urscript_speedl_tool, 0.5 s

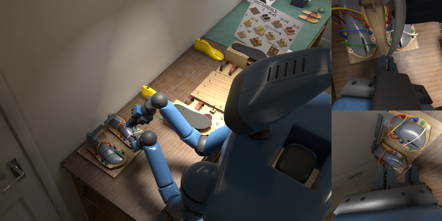R -167 1225 1005, -64 77 1, 77 64 7, 11. L -142 1350 959, -31 86 40, 85 6 52, 11. Base. Camera 2285, 0 75 67, 100 0 0

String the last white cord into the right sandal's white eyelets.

speedl(in_tool([0.005, 0.024, 0.091, -0.35, -0.28, 0.45]), a=5) # right
rq_move(255) # right
speedl(in_tool([-0.006, -0.116, -0.001, -0.32, -0.19, 0.60]), a=5) # left
rq_move(255) # left
set_base([0.000, 0.000, 0.000])
